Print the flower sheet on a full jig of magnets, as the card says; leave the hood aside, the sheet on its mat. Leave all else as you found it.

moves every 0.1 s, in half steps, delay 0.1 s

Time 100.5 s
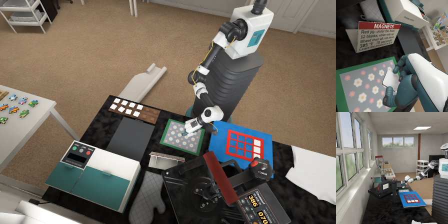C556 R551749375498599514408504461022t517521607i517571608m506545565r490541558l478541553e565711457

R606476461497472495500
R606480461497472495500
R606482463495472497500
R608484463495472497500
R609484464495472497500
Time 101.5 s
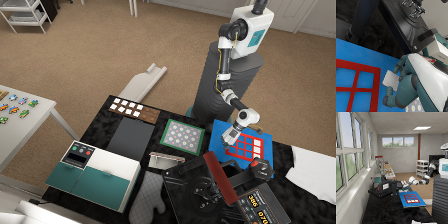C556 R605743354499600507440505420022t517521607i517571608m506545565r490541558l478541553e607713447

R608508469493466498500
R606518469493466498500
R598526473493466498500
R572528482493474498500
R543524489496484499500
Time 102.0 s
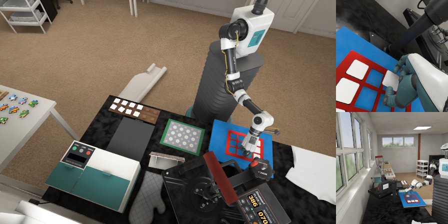C556 R632748345499600502466501406022t517521607i517571608m506545565r490541558l478541553e621708445

R518514498
hold
hold
hold
hold
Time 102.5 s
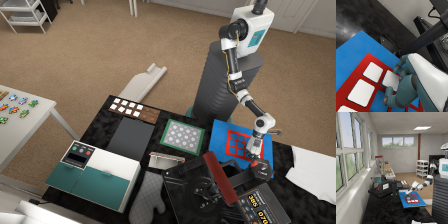C556 R636751344500600500470500404022t517521607i517571608m506545565r490541558l478541553e622708445

hold
R499498502
R499500502
hold
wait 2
R497504505500498494500
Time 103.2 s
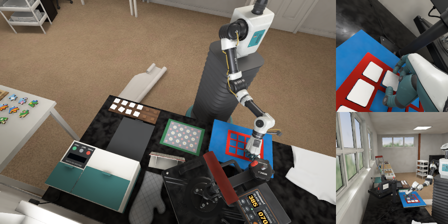C556 R636751344500600500470500404022t517521607i517571608m506545565r490541558l478541553e622708445

R495510505503498489500
R495512503
R499506502
R502502501
R504500499500500498500
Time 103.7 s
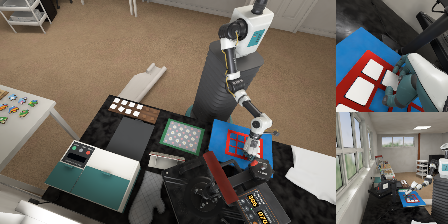C556 R635754345505600502471503404022t517521607i517571608m506545565r490541558l478541553e620709445

R504500499493500496500
R500500502488500495500t500503499i500496499r500501499
R499500504491500496500t500501500i500499500r500500499
R501496504495500497500t500499500i500501500r500499500
R500496502t500497500i500503500r500500501
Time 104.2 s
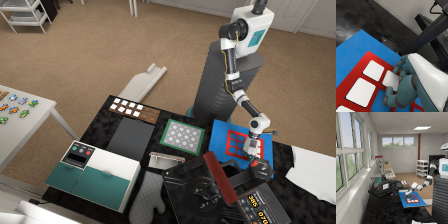C556 R635755344508600496471499404022t517521607i517571608m506545565r490541558l478541553e618711448

hold
R500496502t500499500m500499504r500500503l500499502
Rm500499506r500499505l501498503
Rm500499507l500499505
Rm500500505r500499504
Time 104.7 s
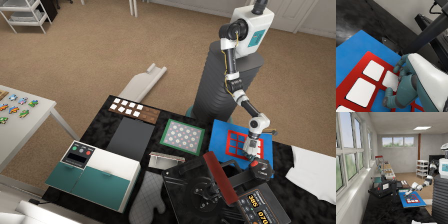C556 R635755344508600496471499404025t517519607i517574608m506544570r490541563l479539556e618711448

Rm500500503r500500502l500500503
Rm500500502r500500502
Rl501500501
R500492502t499499500i499502500r500500501
R500484502l500500501
R482472511500504502500t500498500
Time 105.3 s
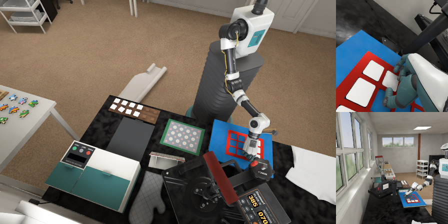C556 R635754344508600496471499404026t516519607i516575608m506543574r490540566l479539559e618711448

R449464525503514503500t500499500
R419464539505522503500
R406468544507526502500
R405472547507528504500
R405478549507526504500
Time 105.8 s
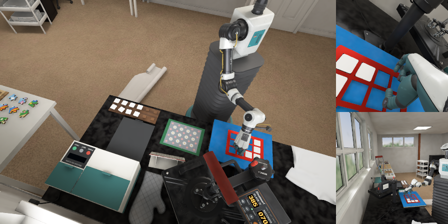C556 R616746353505600499454501411027t516517607i516576608m506544574r490540566l478539560e608716452

R403484549507526504500
R403490549505526505500
R401494550506526507500
R402496552506526507500
R401498550506526507500
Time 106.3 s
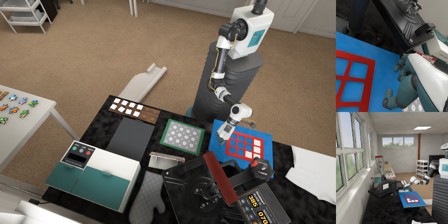C556 R593744364502600502437503423027t516517607i516576608m506544574r490540566l478539560e593719457

R403502549506526507500
R401506550506526507500
R403508549506524507500
R403510549504524507500
R405510547504526509500
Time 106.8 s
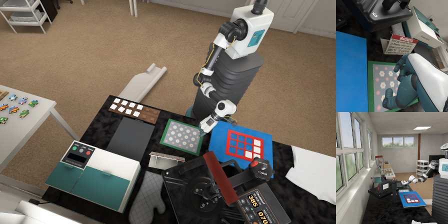C556 R564747378497600507420502441027t516517607i516576608m506544574r490540566l478539560e564715466

R405512547506526509500
R405514547506524507500
R405516547504524507500
R405516547504524509500
R405516547504526509500
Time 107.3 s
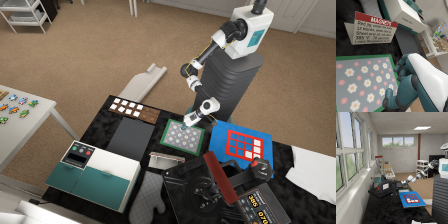C556 R539751390492599513408498460027t516517607i516576608m506544574r490540566l478539560e542701473

R405516547504526507500
R406518546503524505500
R407518548503522505500
R405518551503524505500
R407516550501524506500
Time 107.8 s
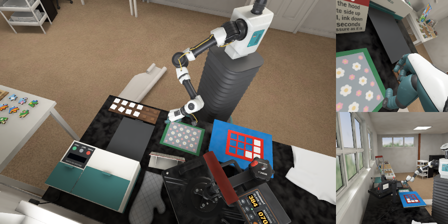C556 R514757403490598518402494481027t516517607i516576608m506544574r490540566l478539560e527681474

R406516553501522504500
R406516554499522504500
R406514554497522503500
R407514558496524501500
R410512562494522500500
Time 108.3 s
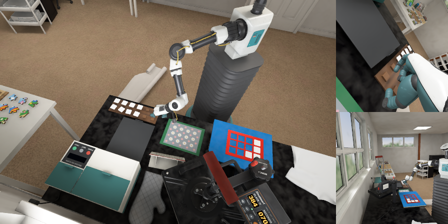C556 R489763417492598518400491501027t516517607i516576608m506543574r490540566l478539560e521664471

R414512567492522500500
R417510570492522500500
R420510574489520497500
R423512579486520495500
R426514584483520496500
